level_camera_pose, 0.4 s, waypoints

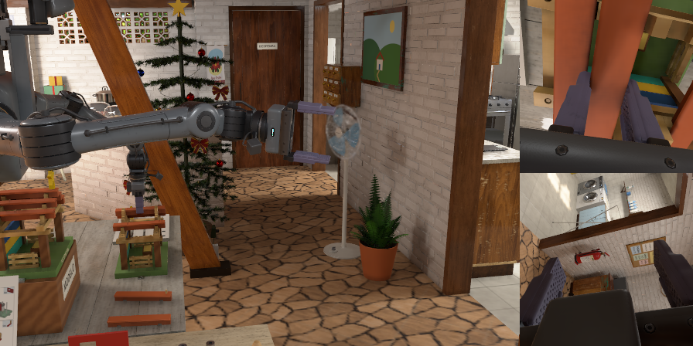R 134 194 1063, 96 10 -25, 7 -99 -13, 94. L -503 675 2062, -1 100 0, 17 0 -99, 33. Base. Camera 1692, 0 25 97, 100 1 0
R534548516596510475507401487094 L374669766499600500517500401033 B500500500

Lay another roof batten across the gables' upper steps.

L374669766500600500517500401048
